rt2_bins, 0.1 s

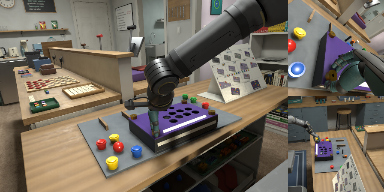R 421 225 81, 0 0 -100, 87 -50 0, 30, tips 12 18 104, 20 60 105, 6 60 105. Base. Camera 1 498 358, 82 -47 -31, -51 -86 -6

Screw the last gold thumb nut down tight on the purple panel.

0 128 128 128 128 128 159 160 128 128 128 128 128 128 128 128 128 128 128 128
